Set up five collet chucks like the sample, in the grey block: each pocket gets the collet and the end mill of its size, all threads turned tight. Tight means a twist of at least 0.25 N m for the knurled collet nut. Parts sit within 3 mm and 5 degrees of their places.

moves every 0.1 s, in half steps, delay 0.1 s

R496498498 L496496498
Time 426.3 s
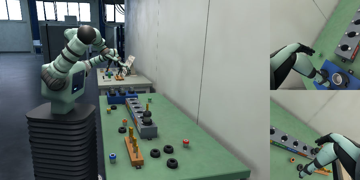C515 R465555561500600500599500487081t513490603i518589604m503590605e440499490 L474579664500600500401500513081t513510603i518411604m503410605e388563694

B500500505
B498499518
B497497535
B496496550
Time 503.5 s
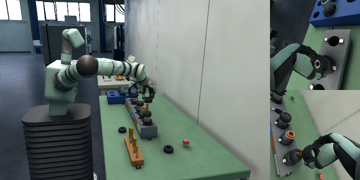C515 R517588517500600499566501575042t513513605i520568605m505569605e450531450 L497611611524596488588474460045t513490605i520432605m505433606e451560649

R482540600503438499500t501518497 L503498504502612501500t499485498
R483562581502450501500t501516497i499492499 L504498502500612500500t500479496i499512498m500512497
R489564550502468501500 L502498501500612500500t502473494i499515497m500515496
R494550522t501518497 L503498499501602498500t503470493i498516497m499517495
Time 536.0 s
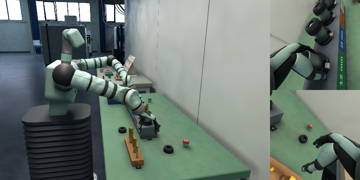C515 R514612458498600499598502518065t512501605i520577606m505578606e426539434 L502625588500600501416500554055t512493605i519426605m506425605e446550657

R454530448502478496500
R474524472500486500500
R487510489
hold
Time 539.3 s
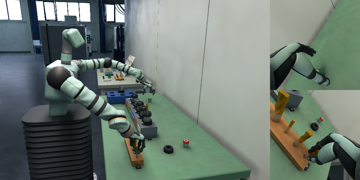C515 R503630446500600500593500536002t512527605i520542606m506542605e424541433 L529624662499600500400500507078t513506604i520416605m506415605e435556671

R497480501t502508498 L515532547501490498500
R496462503 L506526528
R498440504 L501514512501498498500
R496420507
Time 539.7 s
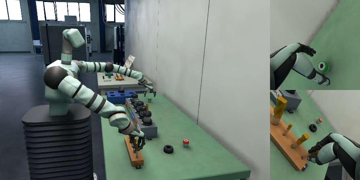C515 R503625447500600500593500536002t512527605i520542605m506542605e422540432 L532631672500600500400500501078t513506604i520416605m506415605e438565668

R497400519
R498390537502498501500t502510497
R496400563502496501500t503511497i499497499m499498499
R494418589500496500500
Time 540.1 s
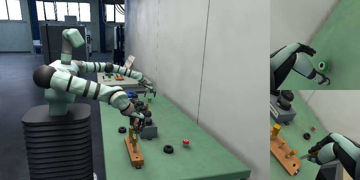C515 R503603452500600500593500537002t512528605i520542605m506542605e413539431 L532631672500600500400500500078t513506604i520416605m506415605e439566668

R496444607500494500500
R496466618502494501500
R494480622502494501500i499496498
R494488622500492500500
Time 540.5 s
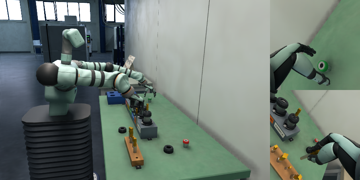C515 R502593476500600500592500540001t512528604i520543606m505542605e415537432 L532631672500600500400500500078t513506604i520416605m506415605e439566668

R493492623500492500500
R493492623502494501500
R493492623503494499500
R494492622503494499500
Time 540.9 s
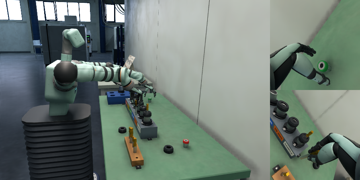C515 R501592503500600499589500545001t512528604i520542606m505542605e430536436 L532631672500600500400500500078t513506604i520416605m506415605e439566668

R494490622502494501500
R494490622500494500500e595490569
R494492622501494498500e590486580
R494490622503494499500e583488590
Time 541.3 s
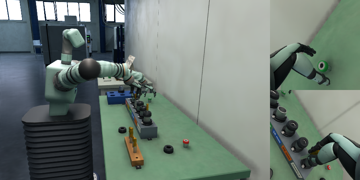C515 R501590530500600499587500549001t512528604i520542606m505542605e451534448 L532631672500600500400500500078t513506604i520416605m506415605e439565668

R494490622503494499500e576492595
R495492620501494498500e568494602
R495490620501494498500e556492608
R494490622502494501500e546492611
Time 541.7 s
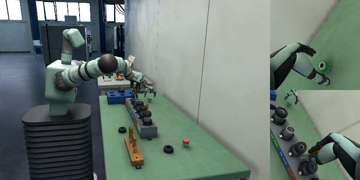C515 R500589558500600499585500553001t512528604i520542606m505542605e467532469 L532631672500600500400500500078t513506604i520416605m506415605e438565668

R495490620502494501500
R495490620501494498500
R495494620501492498500
R496494616503492499500
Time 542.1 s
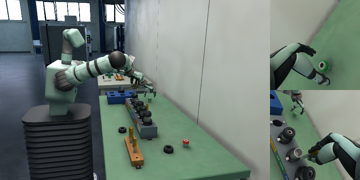C515 R499588585500600499582501557001t512528604i520542606m505542605e475530495 L532631672500600500400500500078t513506604i520416605m506415605e438565668

R497498606
R496504589503496499500 L497496496
R498512564
R499516538504498497500
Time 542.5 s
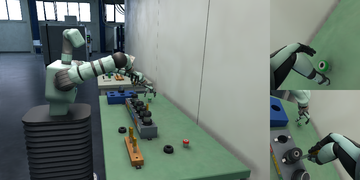C515 R498589608499600499580501560001t512528604i520542606m505542605e476533518 L532631672500600500400500500078t513506604i520416605m506415605e438565668

R502508514
R502500501t503509497i499497498m500499499
Rt503508498i499498499
hold
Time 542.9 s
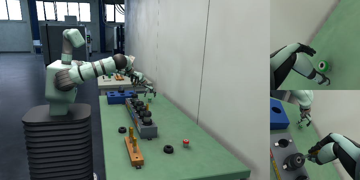C515 R498591612500600500579500561001t512528604i520542606m505542605e475535523 L532631672500600500400500500078t513506604i520416605m506415605e439565668

hold
Rm501500500
R498496495 L497494496
R499496493 L495492496
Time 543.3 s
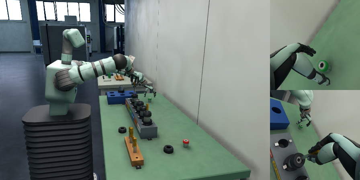C515 R498591612500600500579500561002t512528605i520542606m505542605e475536523 L532631672500600500400500500078t513506604i520416605m506415605e439565668

hold
R499496497
hold
hold
R498504495
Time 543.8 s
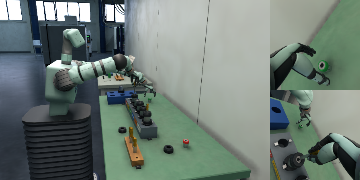C515 R498591611500600500579500561002t512528605i520543606m506542605e476535523 L532631672500600500400500500078t513506604i520416605m506415605e438565668

R498514495
R498516495
R497516496
R497516496
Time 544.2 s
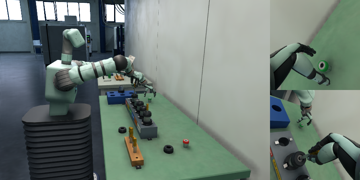C515 R498595611501600500579500561002t513528605i520542606m506543605e476537522 L532631672500600500400500500078t513506604i520416605m506415605e438565668

R497512496
hold
hold
hold
R500508500
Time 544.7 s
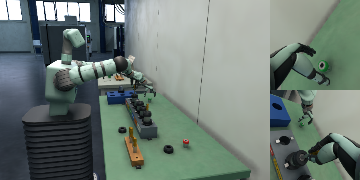C515 R498597611501600500579500561002t513528605i520543606m506543605e476539522 L532631672500600500400500500078t513506604i520416605m506415605e438565668

R502520501
R500526500
R498528499
R499522497
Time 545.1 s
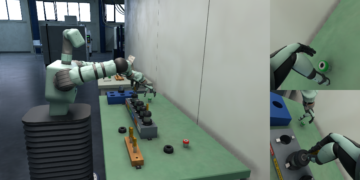C515 R499602611500600500579500561002t513528605i520542606m506543605e477541523 L532631672500600500400500500078t513506604i520416605m506415605e438565668

R499514497
R499506497
hold
hold
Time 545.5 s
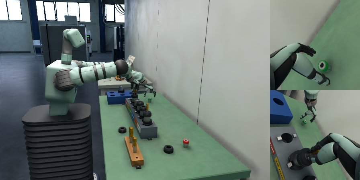C515 R499605611500600500579500561002t513528605i520542606m506543605e477544524 L532631672500600500400500500078t513506604i520416605m506415605e438565668

R499496497t501507498i500499500 L499512497t500497500i500504500m500503500
Rt500502499 L501526498t500491500i500509500m500509500
R499492497t500499500i500501500m500501500 L499528497t500488500i500513500m500512500
R499486497t500499500m500502500 L497520496t500488500i500513500m500512500
